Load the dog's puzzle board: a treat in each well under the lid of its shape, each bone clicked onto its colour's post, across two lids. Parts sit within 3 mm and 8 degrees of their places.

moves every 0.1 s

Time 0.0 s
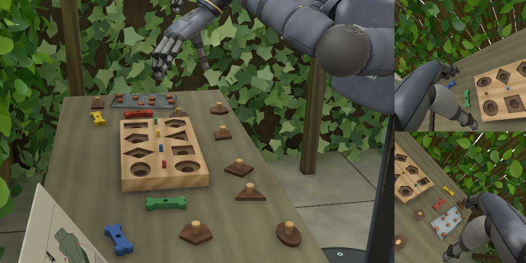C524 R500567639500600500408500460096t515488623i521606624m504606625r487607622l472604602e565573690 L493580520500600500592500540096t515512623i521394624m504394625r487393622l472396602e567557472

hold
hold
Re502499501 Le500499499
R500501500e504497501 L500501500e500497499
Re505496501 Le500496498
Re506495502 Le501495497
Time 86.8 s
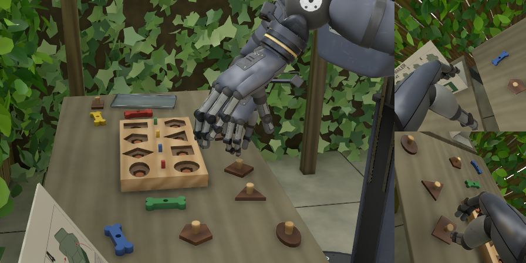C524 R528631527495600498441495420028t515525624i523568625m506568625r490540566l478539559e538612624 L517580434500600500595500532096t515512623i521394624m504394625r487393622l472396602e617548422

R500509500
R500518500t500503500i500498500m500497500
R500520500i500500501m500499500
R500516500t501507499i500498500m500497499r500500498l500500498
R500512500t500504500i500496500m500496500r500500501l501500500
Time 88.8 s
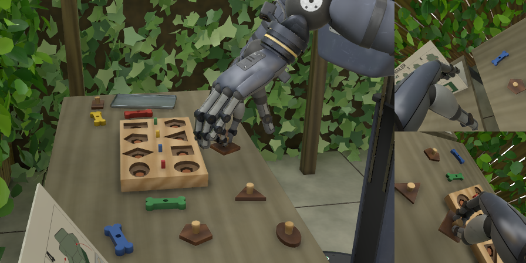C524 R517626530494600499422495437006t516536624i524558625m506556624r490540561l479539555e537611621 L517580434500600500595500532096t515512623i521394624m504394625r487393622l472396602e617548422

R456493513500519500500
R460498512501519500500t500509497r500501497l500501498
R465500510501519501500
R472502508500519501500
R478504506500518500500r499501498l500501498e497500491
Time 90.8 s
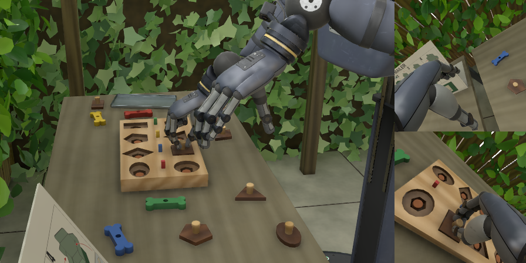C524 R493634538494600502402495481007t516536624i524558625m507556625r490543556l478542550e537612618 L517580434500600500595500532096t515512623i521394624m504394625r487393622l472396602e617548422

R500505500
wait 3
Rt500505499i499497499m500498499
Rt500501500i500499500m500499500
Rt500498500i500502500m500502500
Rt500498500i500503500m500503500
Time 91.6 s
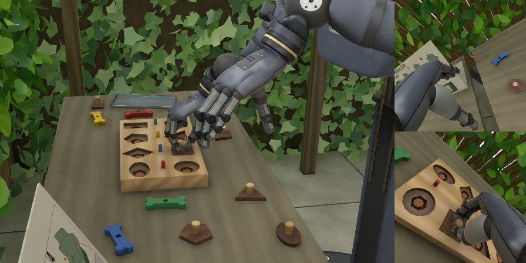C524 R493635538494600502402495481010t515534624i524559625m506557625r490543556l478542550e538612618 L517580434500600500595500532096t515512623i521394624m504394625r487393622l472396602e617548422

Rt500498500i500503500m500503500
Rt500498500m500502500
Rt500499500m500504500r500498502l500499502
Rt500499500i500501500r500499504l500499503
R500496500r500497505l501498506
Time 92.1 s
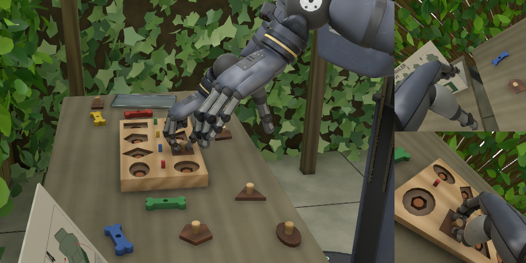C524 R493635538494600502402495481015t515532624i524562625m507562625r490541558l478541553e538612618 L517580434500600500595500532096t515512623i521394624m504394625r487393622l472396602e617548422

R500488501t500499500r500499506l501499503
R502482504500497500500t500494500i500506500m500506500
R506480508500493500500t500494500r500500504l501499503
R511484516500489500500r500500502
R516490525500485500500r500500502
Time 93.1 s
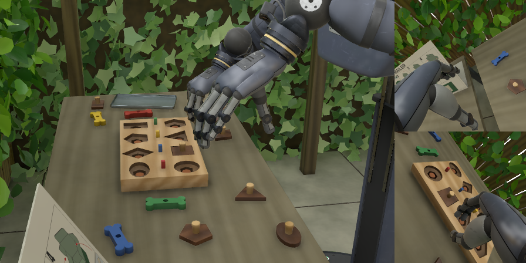C524 R508625560494600499421494439028t515526624i524568625m507568625r490540566l479539559e541600651 L517580434500600500595500532096t515512623i521394624m504394625r487393622l472396602e617548422

R520501530500482500500
R519502529500482500500
R517503527500482499500
R515505523500482499500
R512506519500482500500
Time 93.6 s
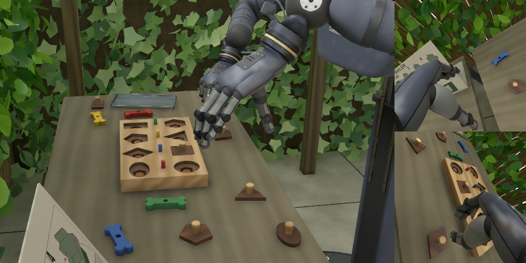C524 R517627574495600497446495416028t515526624i524568625m507568625r490540566l479539559e545575674 L517580434500600500595500532096t515512623i521394624m504394625r487393622l472396602e617548422

R510507515500482500500
R508508512500482499500
R505508508500485499500
R501507504500490500500
R500504501500494500500
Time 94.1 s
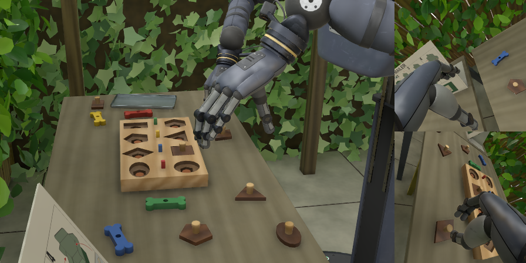C524 R520631579496600496470495405028t515526624i524568625m507568625r490540566l479539559e545562679 L517580434500600500595500532096t515512623i521394624m504394625r487393622l472396602e617548422

hold
R500500500
hold
hold
R500509500
R500517500t500503500i500497500m500497500
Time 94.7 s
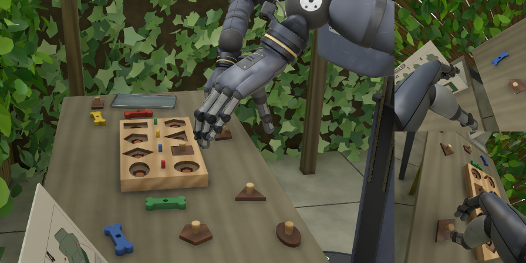C524 R520634579496600496471495404028t515526624i524568625m507568625r490540566l479539559e545563679 L517580434500600500595500532096t515512623i521394624m504394625r487393622l472396602e617548422

R500519500i500498500m500498500
R501517500i500497500m500497500
R500513500t500504500i500495500m500495500
R500507500
R500503500t500503500i500495500m500495500
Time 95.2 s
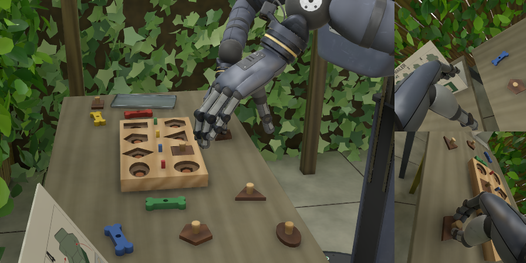C524 R520641579496600496471495404016t515531624i524562625m507562625r490540566l479539559e546568678 L517580434500600500595500532096t515512623i521394624m504394625r487393622l472396602e617548422

Rt500503500i500495500m500495500
Rt500503500i500495500m500495500
Rt500504500i500495500m500495500
Rt500499500i500495500m500495500
Rt500501500i499499500m500499500
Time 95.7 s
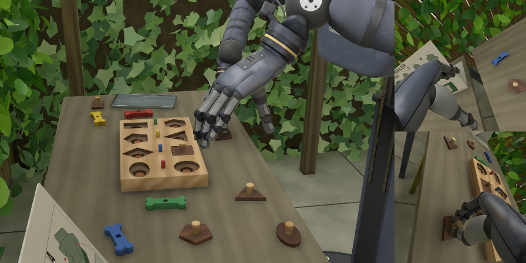C524 R520641579496600496471495404010t515532625i524556626m507556626r490540566l479539559e546568678 L517580434500600500595500532096t515512623i521394624m504394625r487393622l472396602e617548422

R500499500t500506498i499498498m499498498r500500499l500500499
R500491500t501512496i499497498m499498497r500500497l500500497
R498482498500502500500t501513496i499496498m500496498l501500497
R490474492500507500500t501510497i499495498r500500497
R481470485500511500500m500495498r500500497l501501498
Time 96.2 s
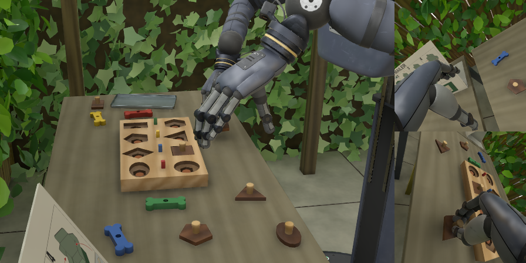C524 R517632576496600497465495406007t515535623i524556625m507557625r490540563l479539556e545567678 L517580434500600500595500532096t515512623i521394624m504394625r487393622l472396602e617548422

R471474476500513500500l501500498
R464481469500514500500r500500497l500500498
R460488466500515500500r500500497l500500498
R458493465500515500500
R458496465500515501500r500501498l500501498
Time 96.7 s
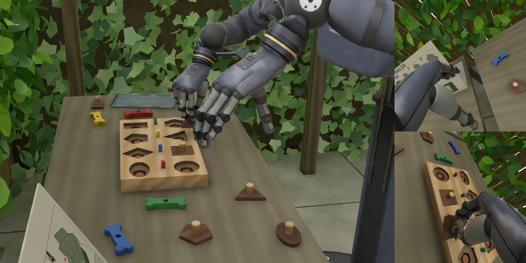C524 R497624560495600498441495419007t515535624i524556625m506557625r490540559l479540553e536588660 L517580434500600500595500532096t515512623i521394624m504394625r487393622l472396602e617548422

R458498465500515501500
R458500465500515501500
R459500465500515501500r499501498l500501499
R461501468500515501500
R465501471500515501500e485504456
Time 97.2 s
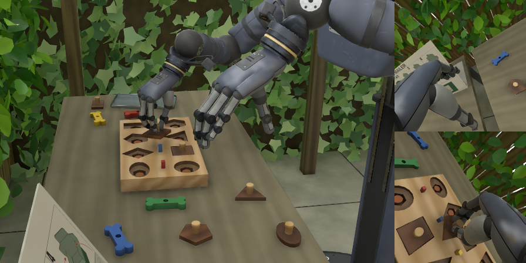C524 R475624541495600499421495439007t515535624i524556625m506557625r490541556l478541551e525598632 L517580434500600500595500532096t515512623i521394624m504394625r487393622l472396602e617548422

R471503476500515501500r500502499l500501499
R477505481500514501500
R485507488500511501500
R492507494500508501500
R497505498
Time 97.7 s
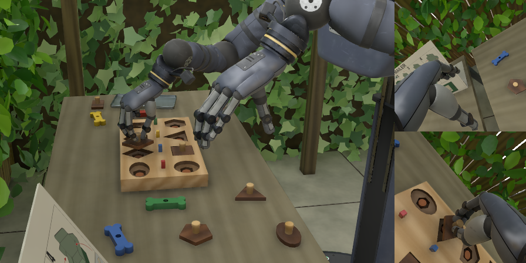C524 R465627534494600501410495457007t515535624i524556625m506557625r490543556l478542551e522600617 L517580434500600500595500532096t515512623i521394624m504394625r487393622l472396602e617548422

R499502500500501500500
hold
hold
R500506501500501501500
R500512501500502501500
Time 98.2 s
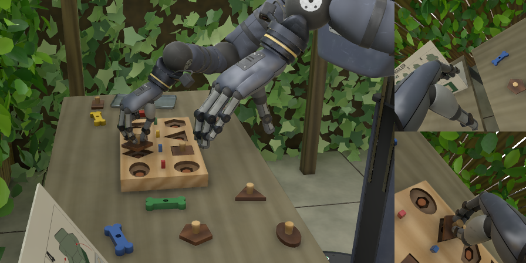C524 R465629534494600501410494458007t515535624i524556625m506557625r490543556l478542551e522600616 L517580434500600500595500532096t515512623i521394624m504394625r487393622l472396602e617548422

R501513500
R501510500
R500508501
R500507501
R500506500
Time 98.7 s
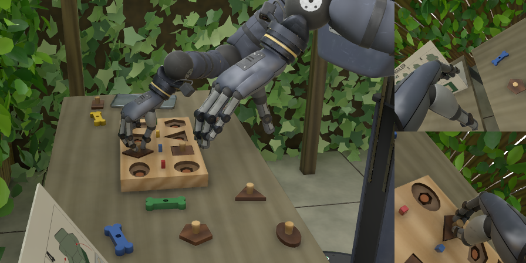C524 R465634534493600501409494458007t515535624i524556625m506557625r490543556l478542551e524602616 L517580434500600500595500532096t515512623i521394624m504394625r487393622l472396602e617548422

R500505500
hold
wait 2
Rt500504499i499498499m500498499
Rt499500500i500499500m500499500
Rt500498500i500501500m500502500
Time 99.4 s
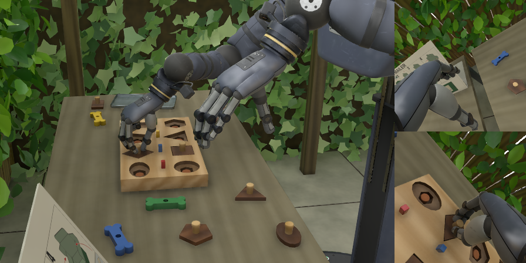C524 R465635534493600501409494458008t515534624i524557625m506557625r490543556l478542551e525602616 L517580434500600500595500532096t515512623i521394624m504394625r487393622l472396602e617548422

Rt500497500i500503500m500503500
hold
hold
Rt500501500i500503500m500503500r500499502l500499501
R500500500t500500501i500503500r500498506l501497503
R500496500r500499504l500498504
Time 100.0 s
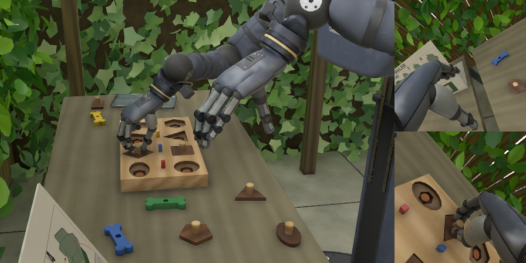C524 R465635534493600501409494458015t515532624i524561625m506561625r490542558l478541552e525602616 L517580434500600500595500532096t515512623i521394624m504394625r487393622l472396602e617548422

R500488500r500497504l501498506
R506481497500499500500t500494500i500506501m500506501r500498504
R516479492500496500500l501500504
R527482485500493500500m500505500l500500502
R538490479500491500500i500502500r500500502l500500502
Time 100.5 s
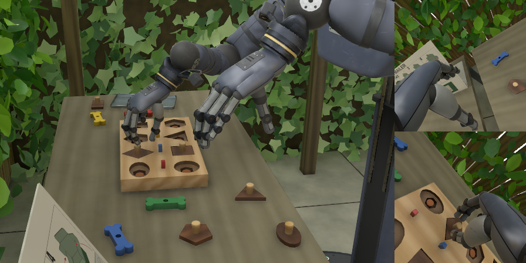C524 R471626531493600500412494453027t515526625i524567626m506568626r490539564l479539558e523602615 L517580434500600500595500532096t515512623i521394624m504394625r487393622l472396602e617548422

R544496476500489499500e503504492
R545499476501488499500r500501501
R544500476500489500500r500501501
R545500475500489500500
R545500476500488500500
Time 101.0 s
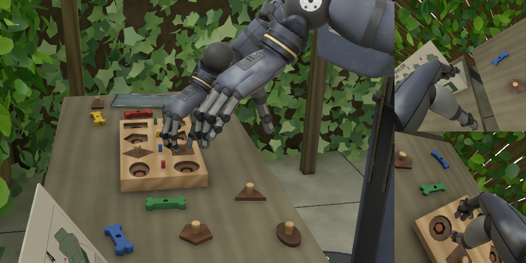C524 R495625517493600499423494436028t515526624i524568626m506568625r490540566l479539560e527605609 L517580434500600500595500532096t515512623i521394624m504394625r487393622l472396602e617548422

R545500476500488499500
R544501476500489499500
R544502476500489500500
R542504477500489500500
R538505480500489499500e506502485
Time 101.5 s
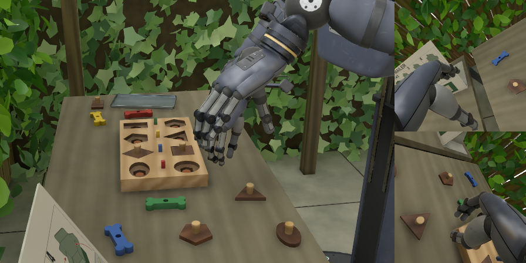C524 R519626504494600498439495421028t515526624i524568626m506568625r490540566l479539560e532608599 L517580434500600500595500532096t515512623i521394624m504394625r487393622l472396602e617548422

R531506483500489499500
R525507487499489500500
R518509491499490500500
R510509495500493499500
R504507498500496499500
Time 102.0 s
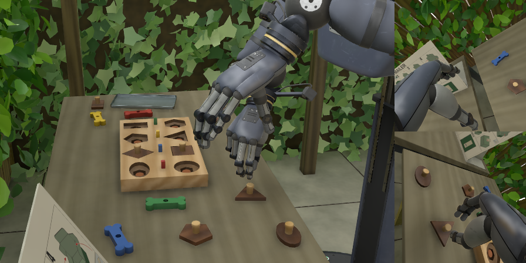C524 R531630497495600497454495411028t515526624i524568626m506568625r490540566l479539560e533609596 L517580434500600500595500532096t515512623i521394624m504394625r487393622l472396602e617548422

hold
R500501500
hold
hold
R500508500
R500517500t500503500i500497500m500497500
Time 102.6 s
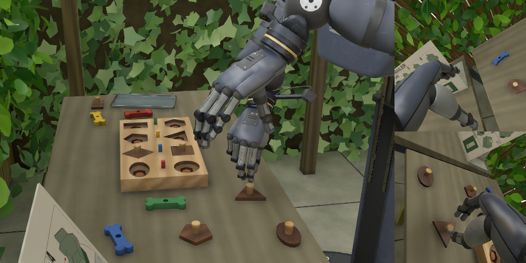C524 R532633497495600497455495411028t515526624i524568626m506568625r490540566l479539560e534610596 L517580434500600500595500532096t515512623i521394624m504394625r487393622l472396602e617548422

R500519501t500505499i500497499m500498499l500500499
R500516500t500504500i500496500m500497500l501500500
R500512500t500504500i500495500m500496500
R500508500t500503500
Rt500504500i500495500m500496500
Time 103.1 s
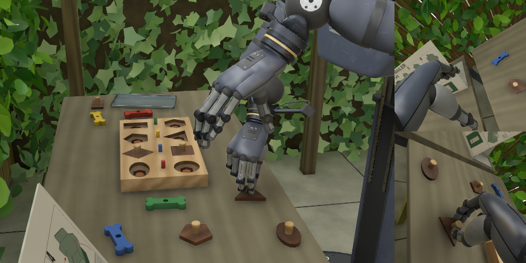C524 R532640497495600497455495411017t515531624i524562626m506563625r490540566l479539560e536611598 L517580434500600500595500532096t515512623i521394624m504394625r487393622l472396602e617548422

R500501501t500504500i500495500m500496500
Rt500504500i500495500m500496500
Rt500504500i500494500m500496500
Rt500499500i500499500m500495500
Rt500503499i499498499m500499499
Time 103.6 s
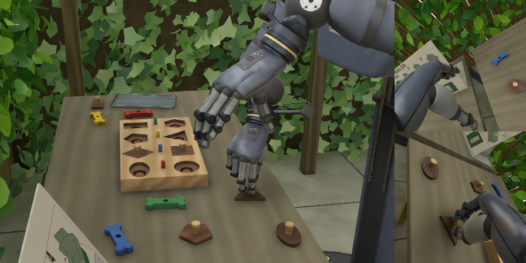C524 R532641497495600497455495411009t515534625i524557626m506559625r490540566l479539560e536611599 L517580434500600500595500532096t515512623i521394624m504394625r487393622l472396602e617548422

R500498500t501508497i499497498m500498498r500500498l500500498
R500492500t501512496i499496498r500500497l500500497
R498484502t501508498
R494476508500502500500m500497499r500500497l501500497
R489471516500505500500r500500497
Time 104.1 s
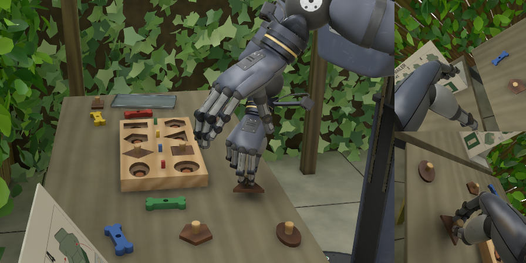C524 R531634498495600497454495411007t515536624i524556625m506559625r490540563l479539557e534610599 L517580434500600500595500532096t515512623i521394624m504394625r487393622l472396602e617548422

R482474527500506500500t501507498l501501498
R476479536500506500500t501508498m500496499r500500497l500500498e486492528
R472486541500506500500t501509497i499495498l500500498e487491536
R471492542500506500500t501510497m499495498r500500497l500500498e491491539
R471496542501506500500l500501498
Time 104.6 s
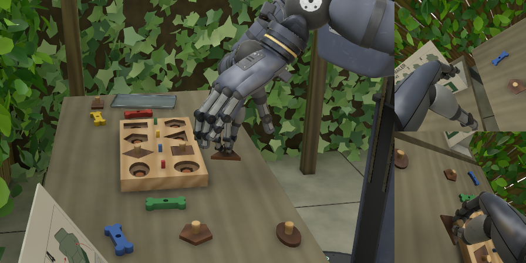C524 R518624517495600497444494417007t515536624i524556625m506559625r491540559l479539553e529606614 L517580434500600500595500532096t515512623i521394624m504394625r487393622l472396602e617548422

R472498542501506500500r499501498
R472500542500506500500l500501499
R471500542500506500500
R471500542500506500500r500502499l500501499
R472501541500506500500
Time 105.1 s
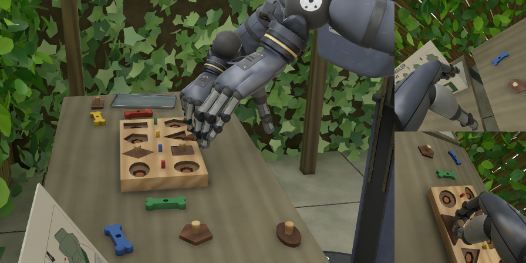C524 R504624538494600498436495423006t515536624i524556625m506558625r490541557l479541552e529600637 L517580434500600500595500532096t515512623i521394624m504394625r487393622l472396602e617548422

R474502538501507500500
R477502534501507500500
R481503528500506500500
R485504522500506500500
R490505514500505500500
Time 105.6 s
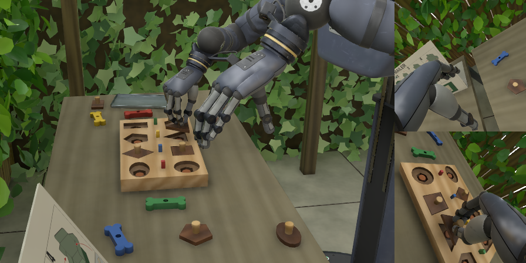C524 R491625558495600499427495432006t515536624i524556625m506558625r490542556l478541551e533593652 L517580434500600500595500532096t515512623i521394624m504394625r487393622l472396602e617548422

R495506508
R498504504
hold
R500500500500501500500
hold
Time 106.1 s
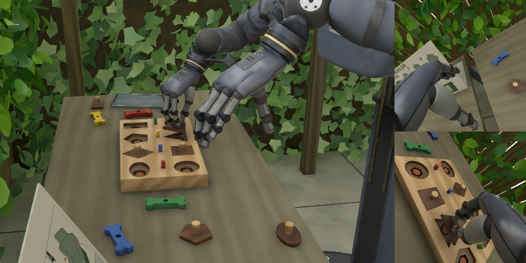C524 R490627560494600499425495434006t515536624i524556625m506558625r490542556l478541551e534593653 L517580434500600500595500532096t515512623i521394624m504394625r487393622l472396602e617548422

hold
R501503500500497500500
R501507501500494500500t500509497i499495499r500501499
R501509501499494500500
R501509500499495500500
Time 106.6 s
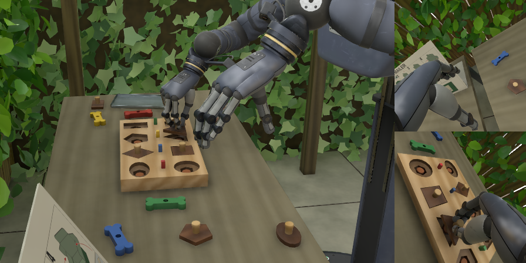C524 R490629560494600498429495430006t515536624i524556625m506559625r490543556l478541551e534592655 L517580434500600500595500532096t515512623i521394624m504394625r487393622l472396602e617548422

R501508500
R500507500
R500506500
R500506500
R500506500
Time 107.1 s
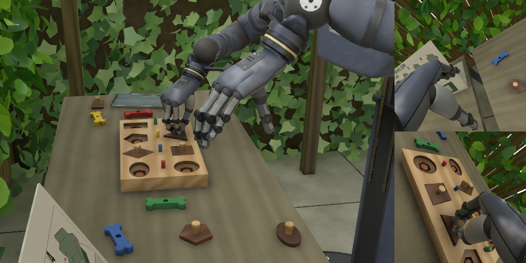C524 R490633560495600498431495428006t515536624i524556625m506559625r490543556l478541551e536593655 L517580434500600500595500532096t515512623i521394624m504394625r487393622l472396602e617548422

R500505500
R500503500
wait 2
Rt500505499i499498499m500497499
Rt500499500i500499500m500499500
Rt500498500i500502500m500502500
Rt500497500i500503500m500503500
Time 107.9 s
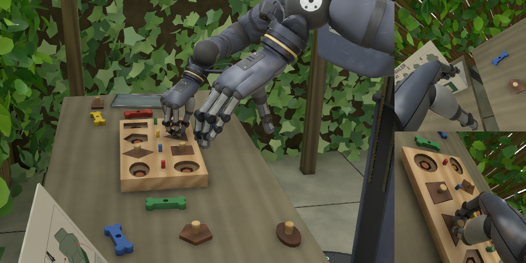C524 R490635560495600498431494428009t515534624i524557625m505560625r490543556l478541551e536593655 L517580434500600500595500532096t515512623i521394624m504394625r487393622l472396602e617548422

Rt500497500i500504500m500504500
hold
Ri500504500m500501500r500499502l500499502
Rl501498502
R500496500r500498506l501498505
